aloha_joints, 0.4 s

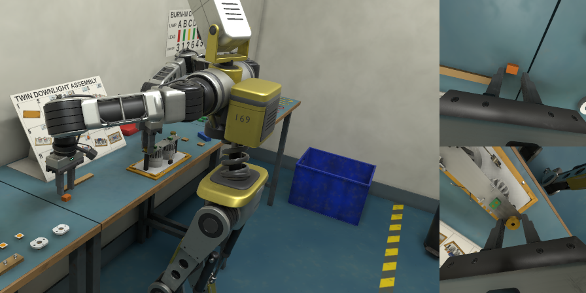R joints 86 22 -104 118 -100 78 -143, 312 -32 99, 0 0 -100, -87 49 0, 34. L joints 84 59 -111 106 -101 66 -128, 402 279 43, 0 0 -100, -3 100 0, 34. Torso joints 440. Base. Camera -421 1150 713, 33 -86 -38, -90 -41 13
[1.473, 1.029, -1.934, 1.858, -1.762, 1.157, -2.229, 0.31, 1.508, 0.377, -1.817, 2.065, -1.754, 1.358, -2.489, 0.31, 0.440, 0.000, 0.000, 0.000]

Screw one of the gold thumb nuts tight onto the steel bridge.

[1.473, 1.029, -1.934, 1.858, -1.762, 1.157, -2.229, 0.31, 1.520, 0.374, -1.827, 2.064, -1.746, 1.348, -2.716, 0.00, 0.440, 0.000, 0.000, 0.000]
